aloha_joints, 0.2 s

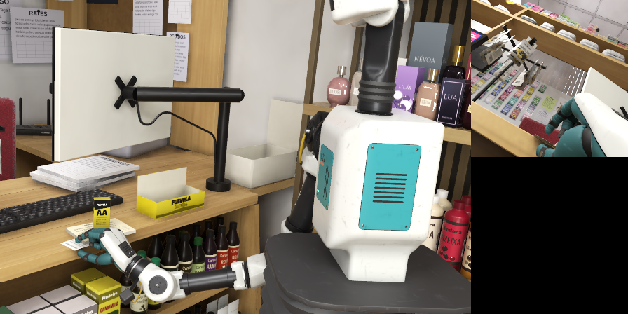R joints 7 9 71 -140 -43 148, 577 -280 4, 88 -41 -23, 21 -10 97, 8, tips 15 30 124, 15 63 125, 6 43 74, -10 40 66, -21 39 59. Torso joints 368. Camera 339 889 526, -10 -97 -23, -99 8 8
[0.124, 0.161, 1.237, -2.451, -0.742, 2.576, 0.08, 0.015, 0.030, 0.124, 0.015, 0.063, 0.125, 0.006, 0.043, 0.074, -0.010, 0.040, 0.066, -0.021, 0.039, 0.059, 0.368]

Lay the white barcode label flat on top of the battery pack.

[0.126, 0.161, 1.233, -2.458, -0.748, 2.582, 0.07, 0.015, 0.031, 0.124, 0.015, 0.062, 0.125, 0.006, 0.044, 0.074, -0.010, 0.040, 0.066, -0.021, 0.039, 0.059, 0.368]
